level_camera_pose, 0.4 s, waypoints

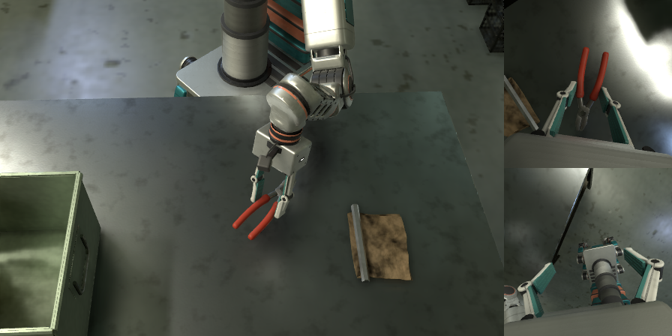R -239 805 1151, 0 100 0, -68 0 73, 144. L 59 992 640, -13 96 -23, -77 5 63, 52. Camera 1083, 2 81 59, 100 -2 0
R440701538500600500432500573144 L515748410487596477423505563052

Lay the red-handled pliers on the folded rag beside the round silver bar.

L559748402496596474403502523042
